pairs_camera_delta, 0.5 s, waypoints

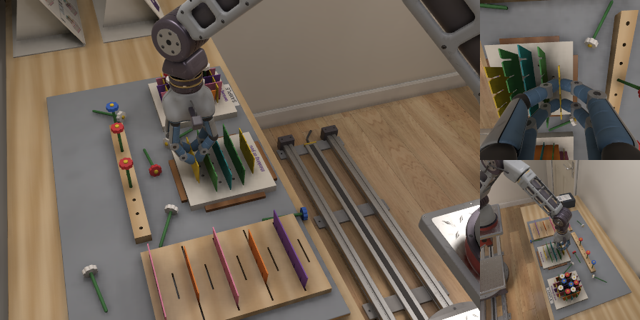R -93 -18 1016, 1 76 64, -96 20 -22, 0, tips 18 -6 146, 18 6 146, -18 7 146, -18 -6 146. Base. Camera 777, 0 -72 -70

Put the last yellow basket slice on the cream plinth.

position x=+1 y=+6 z=+1 rotation rx=+3.0 ry=-0.7 rz=+0.7 thumb thumb_x=+0 thumb_y=+6 thumb_z=-2 index index_x=+0 index_y=-9 index_z=-4 middle middle_x=+0 middle_y=-8 middle_z=-3 ring ring_x=+0 ring_y=+8 ring_z=-3 | base forward=+0 left=+0 turn_left=+0.0
